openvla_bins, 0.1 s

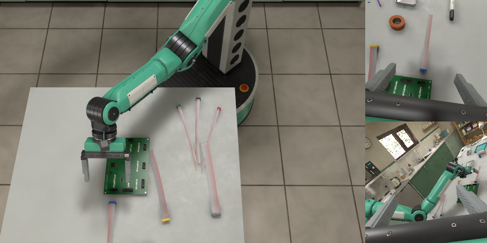R -389 -443 1201, 64 71 -30, -71 69 14, 110. L -221 165 1239, -1 93 35, -100 -1 1, 110. Camera 1303, 0 -47 -88

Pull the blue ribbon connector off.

done
